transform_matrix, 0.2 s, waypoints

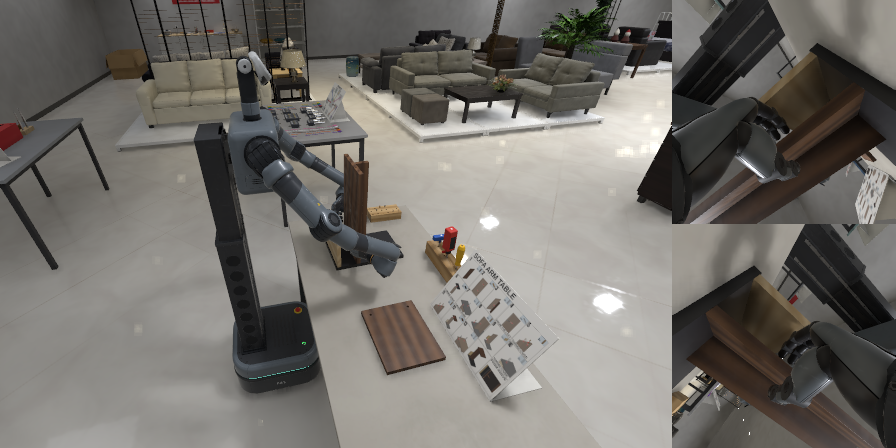R 443 -104 870, 27 96 2, -96 27 -7, 46, tips 17 16 123, 26 78 125, 6 78 124, -15 78 121. L 434 105 870, 31 -95 1, 95 31 5, 46, tips 17 -16 124, 26 -78 125, 6 -78 124, -15 -78 121. Base. Camera 74 -1304 1799, 18 81 -56, 97 -22 -1
right matrix: 0.076 -0.959 0.274 0.443 0.003 0.275 0.962 -0.104 -0.997 -0.072 0.023 0.870; gripper: 0.046; thumb: 0.017 0.016 0.123; index: 0.026 0.078 0.125; middle: 0.006 0.078 0.124; ring: -0.015 0.078 0.121
left matrix: 0.053 0.951 0.305 0.434 0.002 0.306 -0.952 0.105 -0.999 0.051 0.014 0.870; gripper: 0.046; thumb: 0.017 -0.016 0.124; index: 0.026 -0.078 0.125; middle: 0.006 -0.078 0.124; ring: -0.015 -0.078 0.121
base: 0.000 0.000 0.000

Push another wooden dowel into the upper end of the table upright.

right matrix: 0.076 -0.959 0.273 0.444 0.002 0.274 0.962 -0.127 -0.997 -0.072 0.023 0.871; index: 0.027 0.078 0.125; ring: -0.016 0.078 0.121
left matrix: 0.050 0.951 0.305 0.433 0.001 0.306 -0.952 0.128 -0.999 0.048 0.015 0.871; index: 0.027 -0.078 0.125; middle: 0.006 -0.078 0.125; ring: -0.016 -0.077 0.121
